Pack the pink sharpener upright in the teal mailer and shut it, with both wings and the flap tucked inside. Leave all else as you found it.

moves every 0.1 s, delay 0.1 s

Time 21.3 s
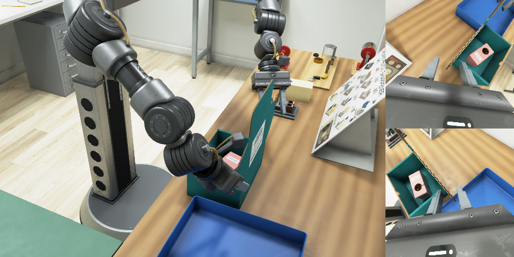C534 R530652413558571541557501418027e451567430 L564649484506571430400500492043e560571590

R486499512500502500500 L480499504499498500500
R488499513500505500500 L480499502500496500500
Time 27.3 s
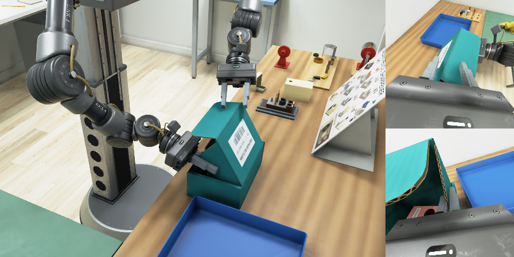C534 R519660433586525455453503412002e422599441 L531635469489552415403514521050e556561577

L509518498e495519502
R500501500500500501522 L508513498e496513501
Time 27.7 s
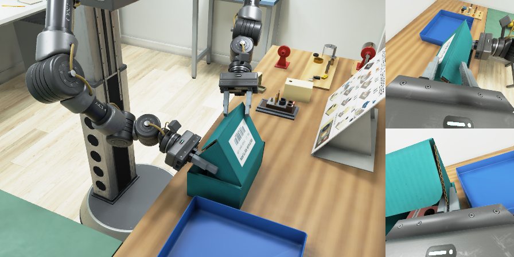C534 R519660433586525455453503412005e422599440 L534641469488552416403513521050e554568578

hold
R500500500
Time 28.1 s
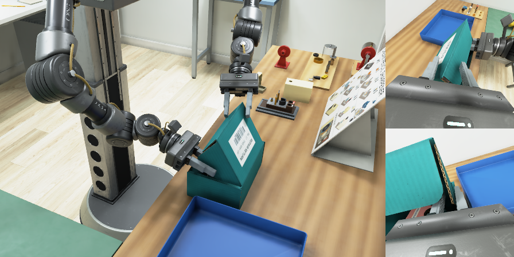C534 R519660433586526455453503412024e422599440 L534641469489552416403513521050e554568578

R477493511
R470491514500499501500 L502501500
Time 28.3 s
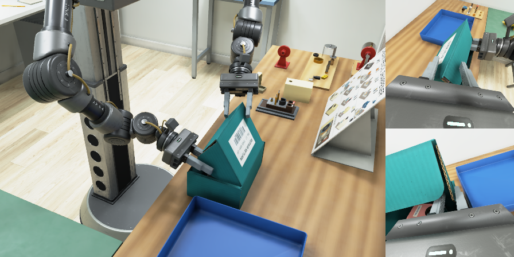C534 R516659434586526455453503412024e421598440 L534641469489552416403513521050e554568578

R470491512502497506500
R475491506504495510500 L501502500
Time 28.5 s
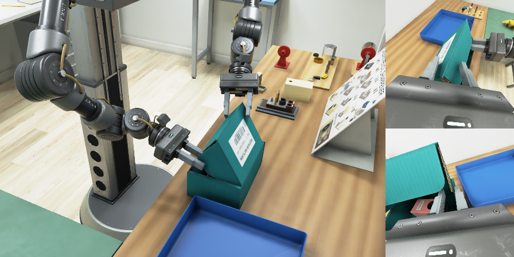C534 R510657437586527456454502411024e417597439 L534641469489553416403513521050e554568578

R479492501505494514500 L497506501500502495500
R481493499506493516500 L493511502499505491500
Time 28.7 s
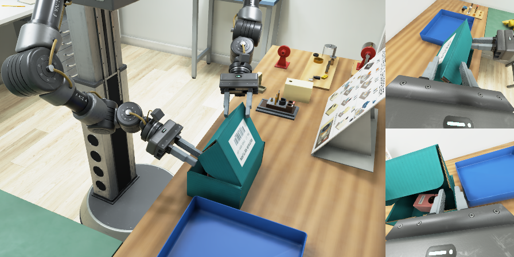C534 R505655438585535460457502410024e412593436 L534641469489552416403513521050e554568578

R481493497506492517500 L489515503499508487500e495508497
R481492494506491517540 L488517504499509485497e494513499
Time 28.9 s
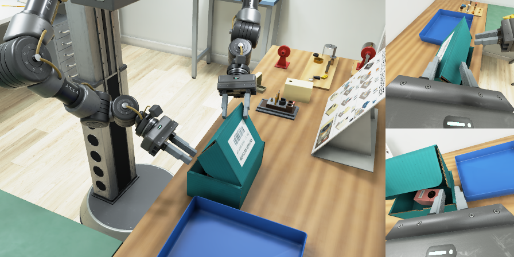C534 R502654438582545465461501408024e408585432 L532643469489552415405520524051e553569577

R478490488504489515540 L487519503499510484509e493517501
R477487481503486512540 L488518502499510485500e492518499
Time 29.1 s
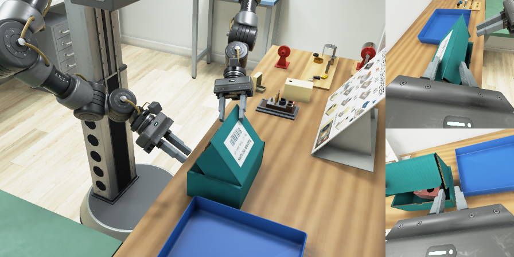C534 R498652437579555472466500406024e405576428 L530646470490553416409530530048e552571577

R476486473503483509540 L489518501498510485500e492514498
R477485468502483508540 L490517500498510485500e492513498
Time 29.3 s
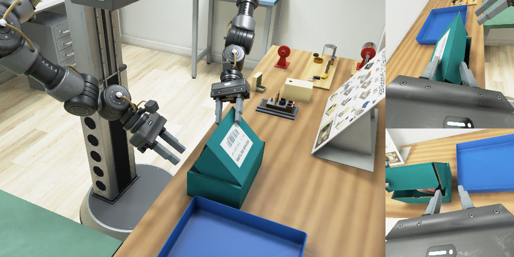C534 R494650433577561480475499403047e400567426 L528649471489553416415539535051e551574577

R479488471502485506540 L490517500499510485500e491515497
R484490478501489505540 L492517500499510485500
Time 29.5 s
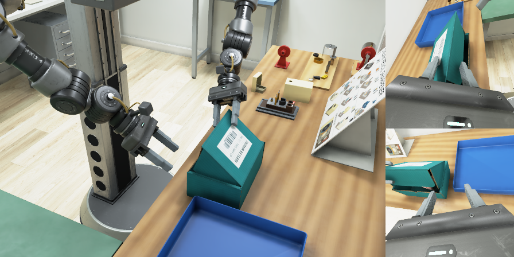C534 R489647427576565489486499401076e394559425 L526652471489552416421547539051e550576577

R492495488501493503527 L493516500498510485500e491511497
L493515500499509487507e491513498
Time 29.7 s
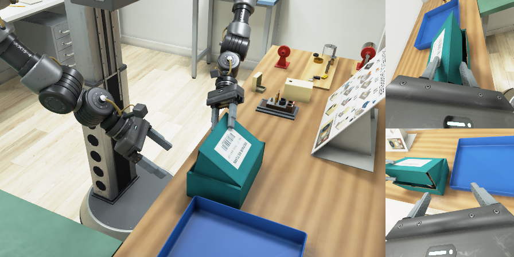C534 R486645423574567495493500400104e390555425 L524655471489553416429555544051e548579577

L491511501500502497500
L489507501502495508500
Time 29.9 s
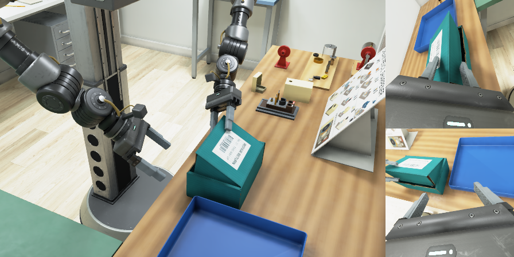C534 R486645423574567496495500400110e390554425 L523657471489553416436561547058e547581577

R500500500 L488504502502490516500
L487504502502489518500
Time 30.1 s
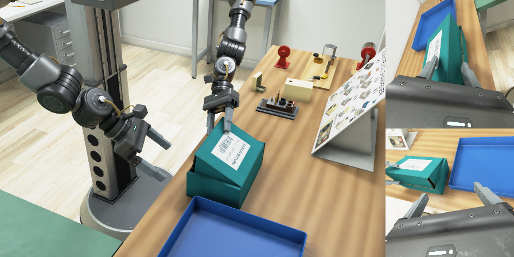C534 R486645423574567496495500400110e390554425 L521658471489553416430556544058e546583577

L488506502502489518500
L489509502503489518500
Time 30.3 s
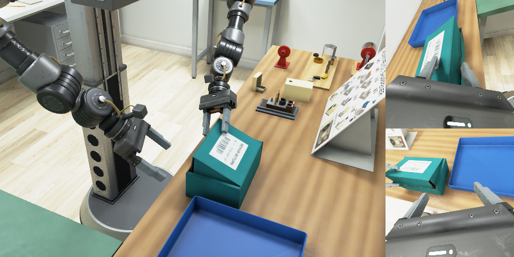C534 R486645423574567496495500400110e390554425 L519659471490553416420546539058e545586579

L491512501503490516500
L493515501502491514500
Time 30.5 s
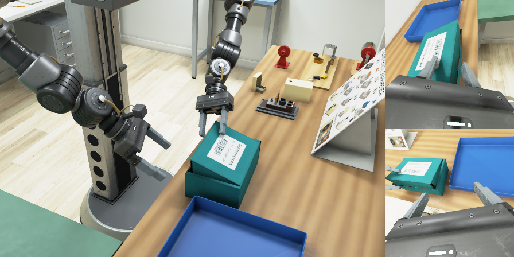C534 R486645423574567496495500400110e390554425 L517660472489553416413536534058e544589580

L495516500501494511500
L497514500501496507500
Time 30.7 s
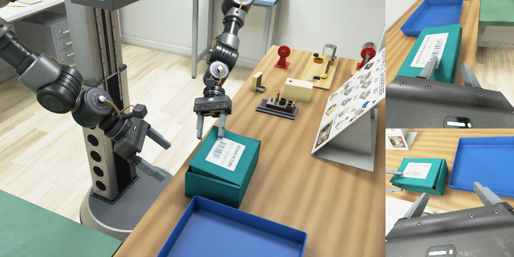C534 R486645423574567496495500400110e390554425 L515663472490553416409528529058e542592580

L498511500501498504500
hold
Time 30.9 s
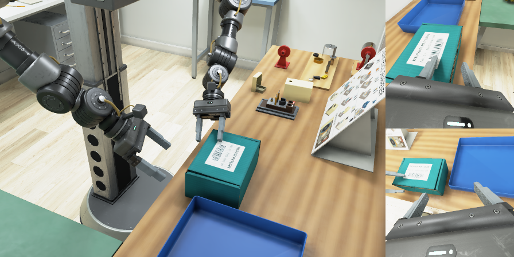C534 R486645423574567496495500400110e390554425 L515666472489553416407524527058e540595581

L499496501
L501484501500500500540
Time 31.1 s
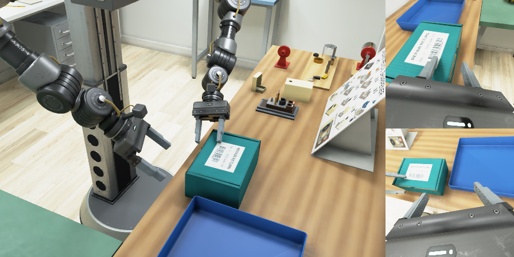C534 R486645423574567496495500400110e390554425 L514667472489553416406523527058e539596581

L503470505500499500540
L505463511501497502540
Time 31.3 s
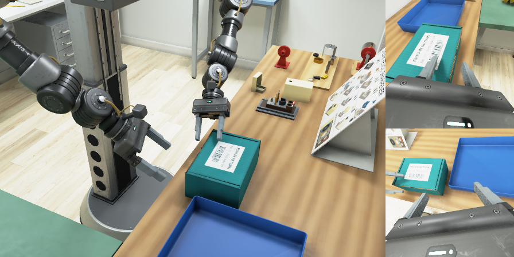C534 R486645423574567496495500400110e390554425 L515663472489553416406523527058e540594581

L508463520502493504540
L511468528503490507537
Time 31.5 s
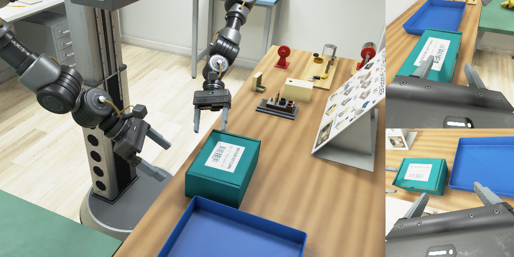C534 R486645423574567496495500400110e390554425 L516656474491554416406522525080e545591583

L514472534503488508500
L515474535503488508500
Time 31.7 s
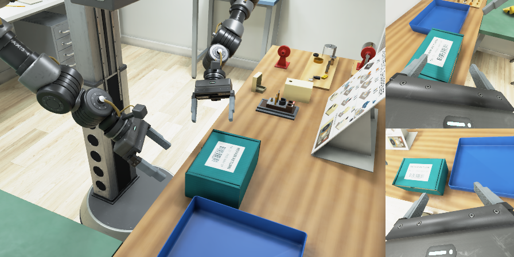C534 R486645423574567496495500400110e390554425 L518650480494555417403517518109e550588588

L512478530502489506500
L509483523502492505500
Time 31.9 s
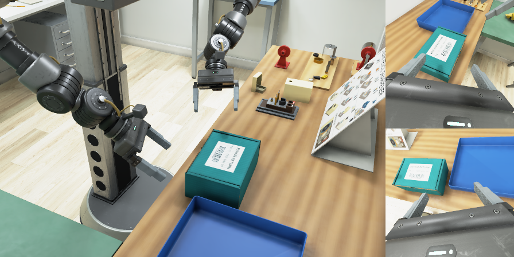C534 R486645423574567496495500400110e390554425 L521645487498556417401512510110e555586594

L504491512
L502497504501498501500
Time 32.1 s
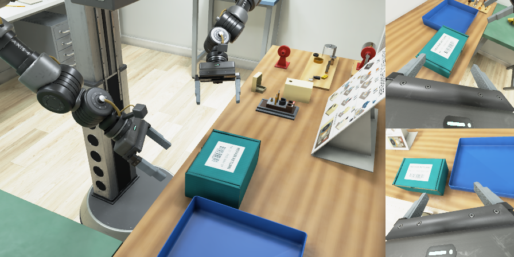C534 R486645423574567496495500400110e390554425 L522642491500557418401509505110e557584599

hold
L500501500500500500500
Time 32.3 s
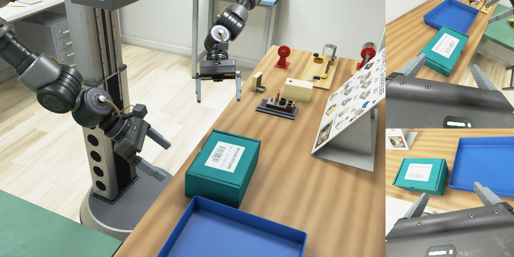C534 R486645423574567496495500400110e390554425 L522642491501558418400509505110e558584600

L500500500
hold
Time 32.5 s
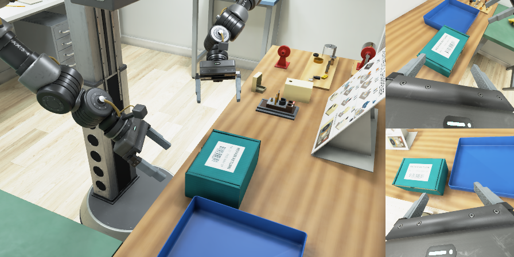C534 R486645423574567496495500400110e390554425 L522642491501558418400508505110e558584600

hold
hold
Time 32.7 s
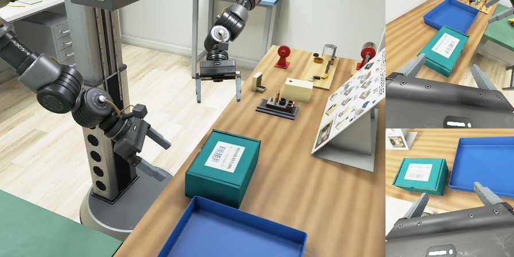C534 R486645423574567496495500400110e390554425 L522642491501557418400508505110e558584600

hold
hold
